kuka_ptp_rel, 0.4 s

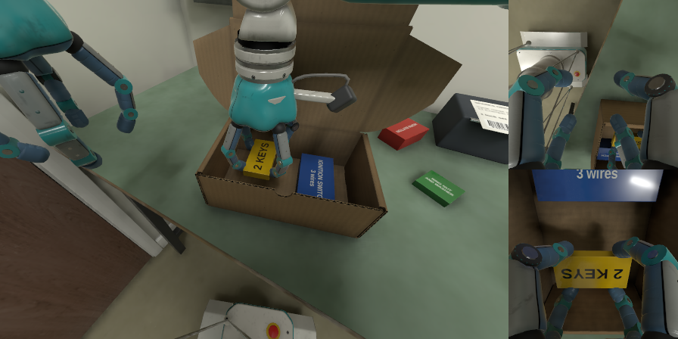R joints 70 13 -74 91 68 -90 -40, 367 30 862, 1 0 -100, -63 78 -1, 55, tips 0 -35 123, 35 0 123, 0 33 123, -32 0 122. L joints 56 55 -57 142 -102 102 140, 279 203 950, 1 3 -100, 70 72 3, 60, tips 0 37 123, 37 0 123, 0 -37 123, -37 0 123. Torso joints 475. Base. Head 8 48. Camera 155 11 1066, 66 9 -74, 14 -99 0

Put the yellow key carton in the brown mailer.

R: PTP_REL {A1 -2.98, A2 -1.54, A3 -2.89, A4 -4.12, A5 -3.09, A6 3.84, A7 -1.92}
R: GRIP(39.7)
R: SET_index({index_x 0.0, index_y 0.0, index_z -1.0})
R: SET_ring({ring_x -1.0, ring_y 0.0, ring_z 0.0})
L: GRIP(60.2)
